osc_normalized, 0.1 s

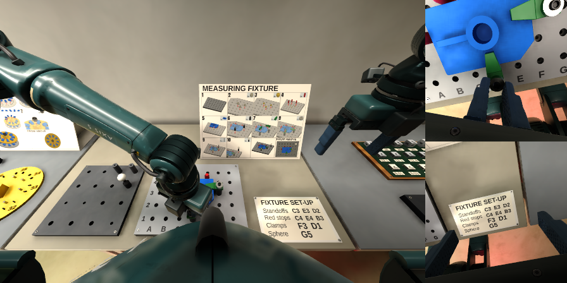R 332 -306 242, 0 0 -100, 0 -100 0, 110. L 256 59 91, 0 0 -100, -44 -90 0, 19. Base. Head 0 44. Camera 111 0 478, 72 0 -69, 0 -100 0

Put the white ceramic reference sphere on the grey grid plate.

[0.000, 0.000, 0.000, 0.000, 0.000, 0.000, -1.00, 0.013, 0.031, 0.050, 0.000, 0.000, 0.015, 0.66, 0.000, 0.000, 0.000, 0.000, 0.000]
